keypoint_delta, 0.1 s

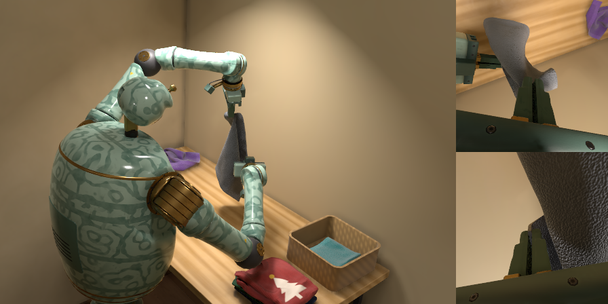R 115 802 1630, -7 24 97, -100 0 -7, 3. L 45 600 1625, 3 94 34, -20 -33 92, 2. Base. Camera 1041, 2 42 91, 100 -6 0

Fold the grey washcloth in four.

R500499499495501499504501500 L499500500502501496500498504 B500500500
